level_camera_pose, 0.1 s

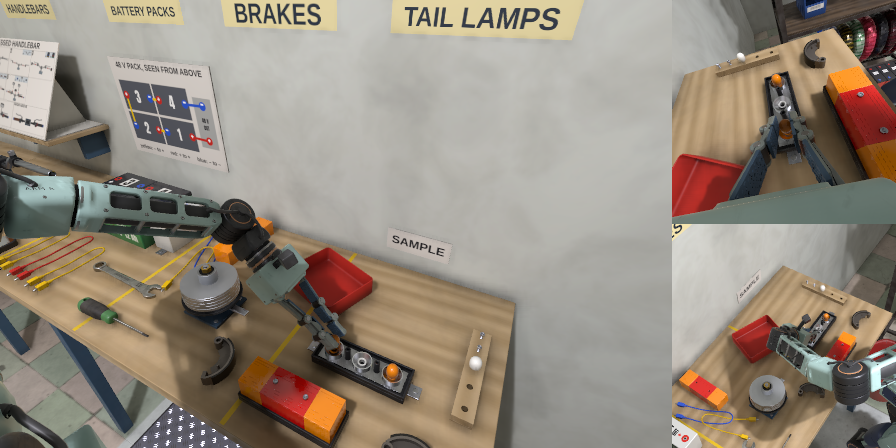R -13 543 451, 64 68 -35, -47 0 -88, 20. Camera 608, 0 55 84, 100 1 0
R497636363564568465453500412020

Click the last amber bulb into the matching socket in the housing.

R497637363564568466453500412000
